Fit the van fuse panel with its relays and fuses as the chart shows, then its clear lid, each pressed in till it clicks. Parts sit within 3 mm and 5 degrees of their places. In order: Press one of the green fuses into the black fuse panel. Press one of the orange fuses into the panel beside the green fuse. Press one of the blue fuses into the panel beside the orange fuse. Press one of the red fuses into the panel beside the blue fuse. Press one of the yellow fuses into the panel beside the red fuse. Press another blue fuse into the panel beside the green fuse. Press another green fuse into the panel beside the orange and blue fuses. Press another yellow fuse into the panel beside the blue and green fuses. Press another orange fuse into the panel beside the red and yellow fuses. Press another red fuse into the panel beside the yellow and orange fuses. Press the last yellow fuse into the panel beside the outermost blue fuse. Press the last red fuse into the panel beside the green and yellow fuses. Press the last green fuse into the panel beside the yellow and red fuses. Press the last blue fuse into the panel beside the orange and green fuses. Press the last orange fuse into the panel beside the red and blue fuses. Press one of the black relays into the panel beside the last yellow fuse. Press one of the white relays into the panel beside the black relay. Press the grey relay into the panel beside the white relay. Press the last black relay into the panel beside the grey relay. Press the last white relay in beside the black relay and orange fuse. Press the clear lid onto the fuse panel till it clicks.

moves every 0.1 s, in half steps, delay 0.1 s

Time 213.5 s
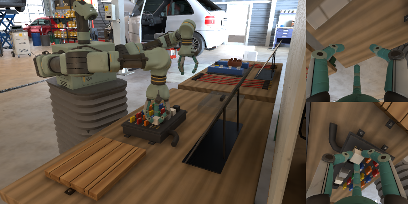C520 R505594465495600503413494548026t500481645i518510646m481511646e439534449 L548572582500600500452500412071t500543646i537478646m463478646e526534645

hold
Rt500518491m531488480
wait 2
R497498500
R497502500
R497506500
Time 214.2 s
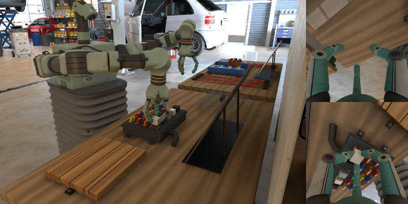C520 R505595465495600503413494548026t500481645i518510646m481511646e439535449 L548572582500600500452500412071t500543646i537478646m463478646e526534645

R497510500
R497512500
R496512501
R496514501
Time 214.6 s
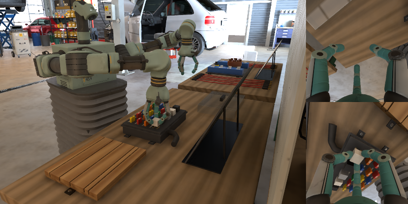C520 R505596465495600503413494548026t500481645i519511646m481511646e439536449 L548572582500600500452500412071t500543646i537478646m463478646e526534645

R496514501
R497518500t500520489i465485475m534485476
R496522499t500523487i462483471m537483472
R496524499t500526485i459481466m540481467
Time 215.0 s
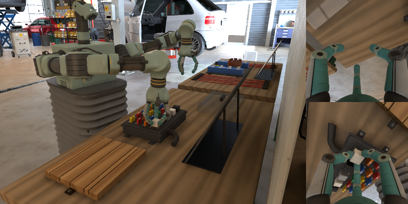C520 R505598465495600503413494548025t500482644i518511646m481511645e439537449 L548572582500600500452500412071t500543646i537478646m463478646e526534645

R496526499t500526484i458480465m541480466
R496528499t500527484i458480464m541480465
R496532499t500529481i460477465m539477466
R496532499t500529481
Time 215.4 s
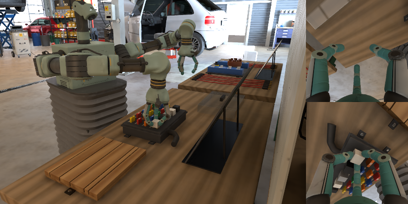C520 R505599465495600503413495548024t500482644i518511646m482511645e439537449 L547572582500600500452500412071t500543646i537478646m463478646e526534645

Ri460477464m539477465
hold
R497526500t500530480i459477463m540476464
hold
Rt500530479i458477462m540476463
hold
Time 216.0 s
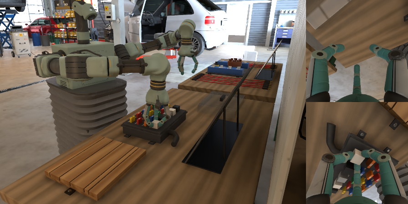C520 R505599465496600504412495548024t500483643i519510645m482511645e439538448 L547572582500600500452500412071t500543646i537478646m463478646e526534645

R496518499t500517491i475486485m524486485 L504498496
R496504499t500500501i499500500m500499500 L516500490
R497498500t500498500i501501500m499500500 L534504480
Rt500497500i502501500m498501500 L555508468
R496496501499500501500t500497500i502501500 L577514455
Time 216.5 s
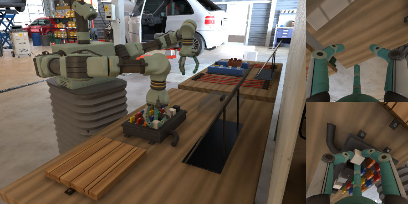C520 R505599465495600504413494548028t500481644i521511646m480513645e439538449 L551572580499600500452500412071t500543646i537478646m463478646e528533642

Rm498500500 L598518442
R496488501 L613522435
R496478501 L622524433
R490460496 L625528430
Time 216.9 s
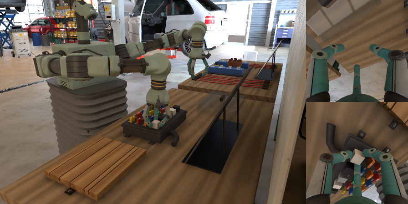C520 R505599465494600503412494548032t500478644i522512646m479513645e439537449 L566575571499600500452500412071t500543646i537478646m462478646e534530630

R480440489 L625532430
R458432472t500490501i508505500m492504501 L619538433
R431434450t500481502i515510500m485508501 L608544438
R407446432t500482502 L589552448
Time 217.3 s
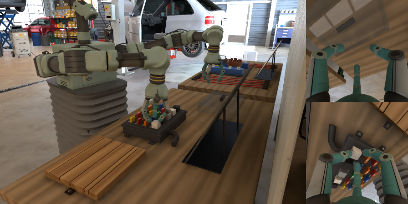C520 R502591463494600503413494548042t500473645i526514646m475515646e434531446 L585581561498600500452500412071t500543646i538478646m462478646e539530610

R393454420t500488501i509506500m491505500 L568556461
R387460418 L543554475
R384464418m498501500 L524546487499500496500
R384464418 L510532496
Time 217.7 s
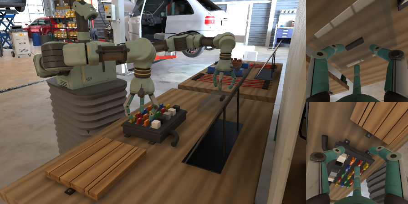C520 R487584451495600503413494548069t500457646i537521646m463521646e417526437 L596590554499600500452500412071t500543646i538478646m462478646e541534599

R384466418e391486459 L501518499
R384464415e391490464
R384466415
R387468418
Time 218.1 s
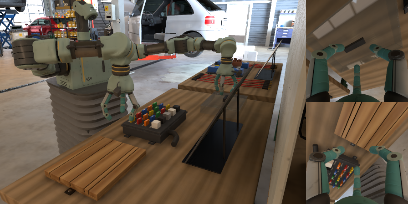C520 R469578438495600503413494548070t500457646i537522646m463522646e399524431 L597593554500600500452500412071t500543646i538478646m462478646e542536599

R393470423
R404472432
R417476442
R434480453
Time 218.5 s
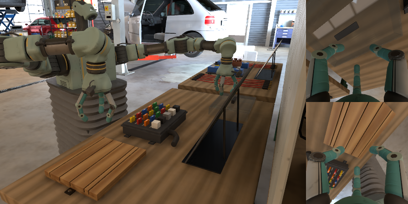C520 R453574427495600503413494548070t500457646i537522646m463522646e384522429 L597593554500600500452500412071t500543646i538478646m462478646e542536599

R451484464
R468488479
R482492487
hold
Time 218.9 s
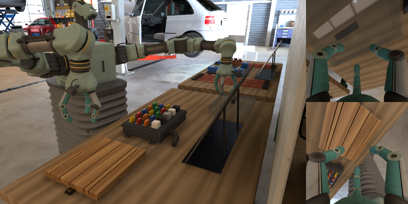C520 R446572421495600503413494548070t500457646i537522646m463522646e379521429 L597593554500600500452500412071t500543646i538478646m462478646e542536599

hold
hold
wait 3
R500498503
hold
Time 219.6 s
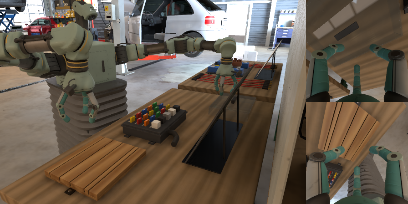C520 R445572421494600503413494548070t500457646i537522646m463522646e379521429 L597593554500600500452500412071t500543646i538478646m462478646e542536599

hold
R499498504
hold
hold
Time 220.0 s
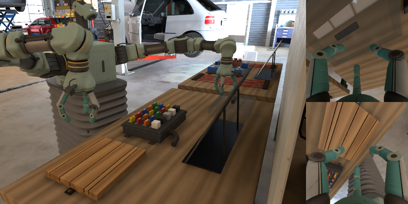C520 R446572421494600503413494548070t500457646i537522646m463522646e379521429 L597593554500600500452500412071t500543646i538478646m462478646e542536599

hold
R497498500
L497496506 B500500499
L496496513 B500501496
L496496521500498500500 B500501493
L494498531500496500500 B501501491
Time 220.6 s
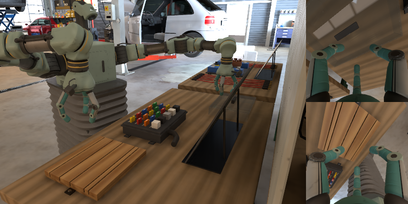C520 R445572421494600503413494549070t500457646i537522646m463522646e378521429 L597593553500600500451500413071t500543646i538478646m462478646e542536599

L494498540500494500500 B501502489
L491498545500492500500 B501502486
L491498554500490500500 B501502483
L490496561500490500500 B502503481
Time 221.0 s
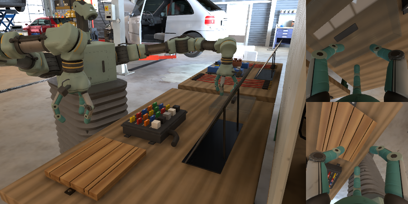C520 R440572420494600503415494552070t500457646i537522646m463522646e373521431 L597593553500600500451500413071t500543646i538478646m462478646e544536600

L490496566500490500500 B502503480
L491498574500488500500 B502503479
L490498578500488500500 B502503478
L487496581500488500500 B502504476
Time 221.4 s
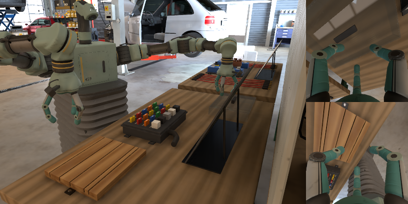C520 R433572418495600504418494557070t500457646i537522646m463522646e367521433 L597593552500600500451500413071t500543646i538478646m462478646e547537602

L487496583500488500500 B502504476
L487496583500486500500 B501503476
L488498585501486501500 B501503476
L488496582500486500500 B502503477
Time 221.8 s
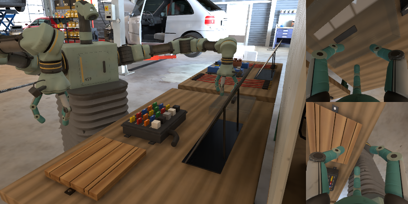C520 R425572418495600504422494562070t500457646i537522646m463522646e359521437 L597593552500600500451500413071t500543646i538478646m462478646e550538605

L488496579500488500500 B502503478
L490498575500488500500 B502503479
L491498571500490500500 B502503480
L490498566500490500500 B502503482
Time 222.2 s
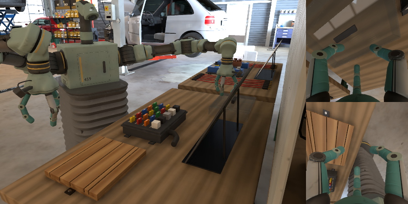C520 R417572417495600504426494567070t500457646i537522646m463522646e353521441 L597593552501600500451500413071t500543646i538478646m462478646e552540607

L491498559501490501500 B501502484
L491496551 B501502486
L493496544500494500500 B501502488
L494496534500494500500 B500501491
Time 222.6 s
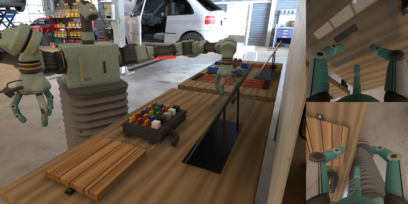C520 R411572417495600504429494571070t500457646i537522646m463522646e349521443 L597593553500600500451500413071t500543646i538478646m462478646e553541608

L496498527 B500501494
L494496517
L496496510
hold
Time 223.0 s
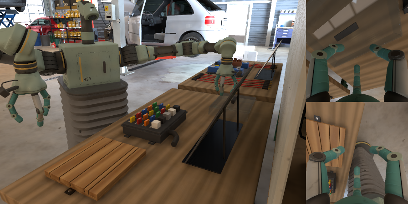C520 R409572417495600504431494572070t500457646i537522646m463522646e348521444 L597593554500600500452500412071t500543646i538478646m462478646e553542609

hold
hold
L506496494
L516496487
L533496476
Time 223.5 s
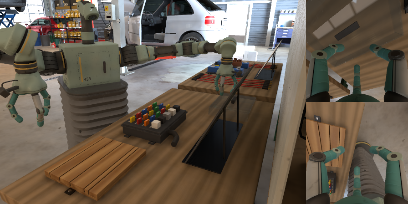C520 R409572417495600504431494572070t500457646i537522646m463522646e348521444 L598593554500600500452500412071t500543646i538478646m462478646e553542608

L545498466
L554500461
L552504462
L541510470
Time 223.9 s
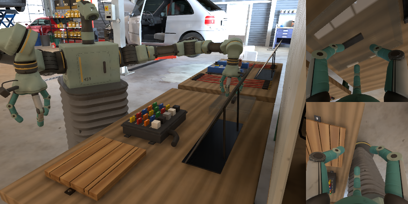C520 R409572417495600504431494572070t500457646i537522646m463522646e348521444 L606594548499600500452500412071t500543646i538478646m462478646e555540597

L527518482
L513528490
L506536497
L500534500
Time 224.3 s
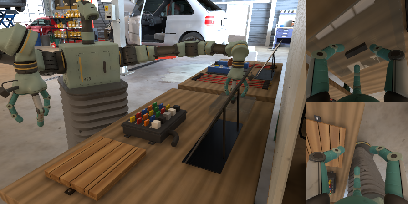C520 R409572417495600504431494572070t500457646i537522646m463522646e348521444 L610598546500600500452500412071t500543646i538478646m462478646e556541592

L497526500
hold
hold
hold
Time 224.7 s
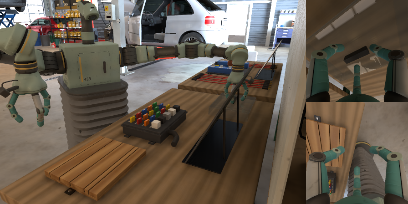C520 R409572417495600504431494572070t500457646i537522646m463522646e348521444 L610602545500600500452500412071t500543646i538478646m462478646e556542592

Lt500496500i497502500m503502500
Lt500495500i496502500m504502500
Lt500495500i496502500m504502500
Lt500495500i496502500m504502500
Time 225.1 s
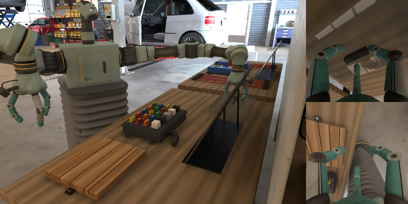C520 R409572417495600504431494572070t500457646i537522646m463522646e348521444 L610602545500600500452500412063t500539647i534480646m466480646e556542592

Lt500495500i496503500m504503500
Lt500501500i496503500m504503500
Lt500502500i496502500m504503500
Lt500502500i496502500m504502500
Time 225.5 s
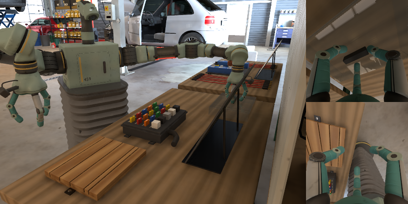C520 R409572417495600504431494572070t500457646i537522646m463522646e348521444 L610602545500600500452500412055t500538647i530483646m470483646e556542592

Li496502500m504502500
Li496502500m504502500
Li496502500m504502500
Li496502500m504502500
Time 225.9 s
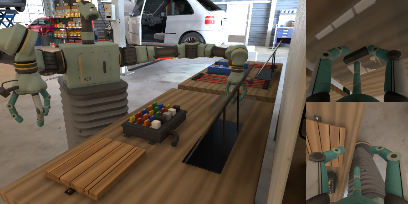C520 R409572417495600504431494572070t500457646i537522646m463522646e348521444 L610602545500600500452500412049t500539647i525485646m475485646e556542592

Li496502500m504502500
Li496502500m504502500
Li496503500m504502500
Li496503500m504502500
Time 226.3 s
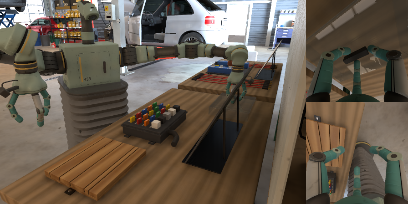C520 R409572417495600504431494572070t500457646i537522646m463522646e348521444 L610602545500600500452500412042t500539647i521488646m479488646e556542592

Li496503500m504502500
Li496502500m504503500
Li496502500m504503500
Li496502500m504503500
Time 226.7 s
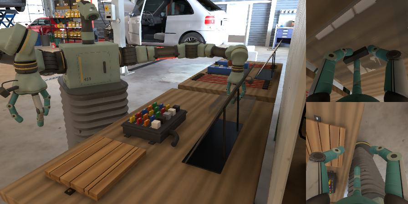C520 R409572417495600504431494572070t500457646i537522646m463522646e348521444 L610602545500600500452500412035t500539647i516491646m484491646e556542592

Li496502500m504502500
Li496502500m500499500
L497498500t500495499i495503497m506503497
Lt500481494i479512486m522512486
Lt500467486i465520469m536521469
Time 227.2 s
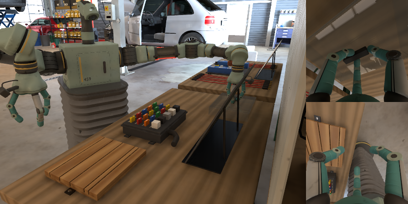C520 R409572417495600504431494572070t500457646i537522646m463522646e348521444 L610602545500600500452500412028t500536646i513493646m486492646e556542592

Lt500459478i458524454m543524453
Lm542523455
Lt500462479i459523455
hold
Lt500463480
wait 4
L496492501
L494492500
hold
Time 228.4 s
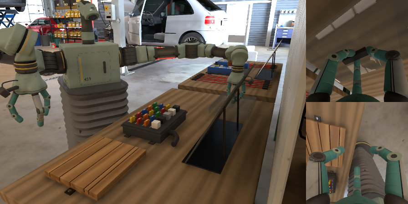C520 R409572417495600504431494572070t500457646i537522646m463522646e348521444 L610602545500600500452500412025t500533645i512494645m487493645e556542592

Li459522456m542523455
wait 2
L497486500
L497478500
L496462501
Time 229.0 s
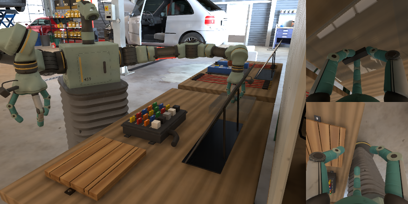C520 R409572417495600504431494572070t500457646i537522646m463522646e348521444 L609601545500600500452500412025t500532645i512493645m487493645e556542592

L493448504
L482432510
L463422517
L432426534
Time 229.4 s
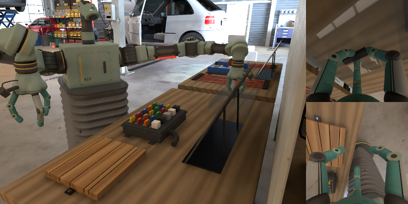C520 R409572417495600505431494572070t500457646i537522646m463522646e348521444 L608593546500600500452500413025t500532645i512493645m487493645e556539595

L404434548i458522455m543522454
L382448560
L372458565
L368466566
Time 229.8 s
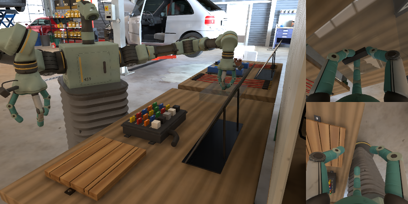C520 R409572417495600504431494572070t500457646i537522646m463522646e348521444 L593584554501600500452500412024t500532645i512493645m487492645e552541611

L365468563
L363470552
L360470535
L361474499
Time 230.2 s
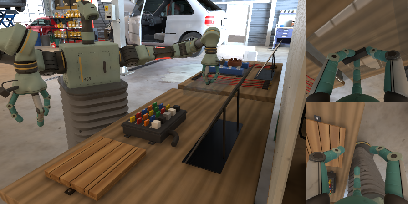C520 R409572417495600505431494572070t500457646i537522646m463522646e348521444 L573580563501600499452500412024t500532645i512493645m487492645e547548623

L367480463
L376486429
L386490408
L393492395e530430417
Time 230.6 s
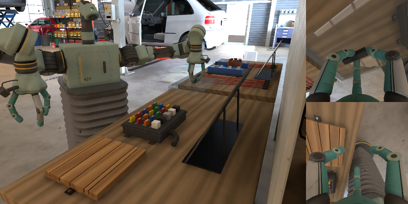C520 R409572417495600505431494572070t500457646i537522646m463522646e348521444 L554578555501600500452501412024t500532645i512493645m487492645e549545620

L399494386t500464481i457521455
L401494384
L403496382
L404498381
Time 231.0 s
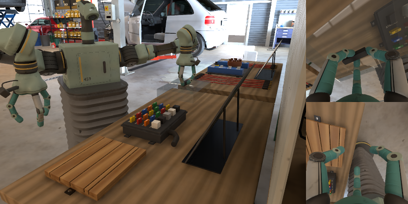C520 R409572417495600504431494572070t500457646i537522646m463522646e348521444 L539577538501600501452501412024t500532644i512493645m487492645e553534605

L404498378
L404498378
L406498377
L404498378e486466342
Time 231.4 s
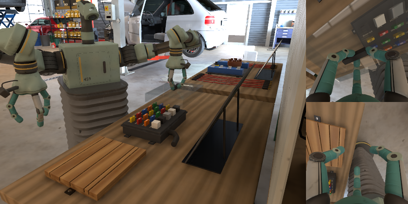C520 R409572417495600504431494572070t500457646i537522646m463522646e348521444 L525577520501600501452501412024t500532644i512493645m487492645e554527582

L406498379
L411498388t500465482i457521454m544523453
L418498398
L432510415
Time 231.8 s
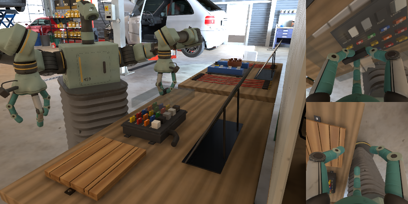C520 R409572417495600505431494572070t500457646i537522646m463522646e348521444 L512578502501600501452501412024t500532645i512493645m487492645e550523560

L445522430
L462536453
L476542473
L489538489
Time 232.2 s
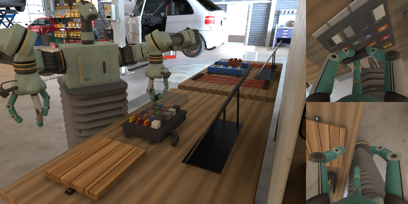C520 R409572417495600505431494572070t500457646i537522646m463522646e348521444 L504582493500600500452501412024t500532645i512493645m487492645e547525548

L494530497
L499518501
hold
Lt500466483m544522452
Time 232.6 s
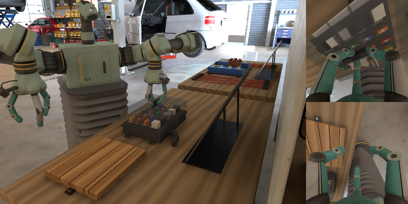C520 R409572417495600505431494572070t500457646i537522646m463522646e348521444 L504587492500600500452500412024t500532645i512493645m487492645e547528547

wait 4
L500496503
L501498504
Li456521453m544522451
hold
hold
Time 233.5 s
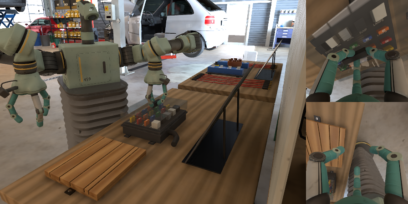C520 R409572417495600505431494572070t500457646i537522646m463522646e348521444 L504587492500600500452500412024t500532645i512493645m487492645e548528547

hold
L500498503
L500500503501500499500
L500504503503500497500
L499508501
L499510501
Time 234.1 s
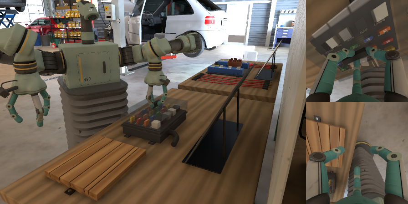C520 R409572417495600505431494572070t500457646i537522646m463522646e348521444 L504588492501600501452501412024t500532645i512493645m487492645e547528547

L499512501
L499512504
L499512504t500467484i456521452
L499512504
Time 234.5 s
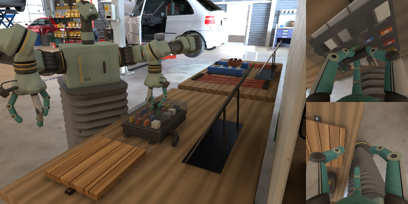C520 R409572417495600505431494572070t500457646i537522646m463522646e348521444 L504591492501600501452502412024t500532645i512493645m487492645e548529546

L500512503
L499512501
L500516503
L500522503i456520454
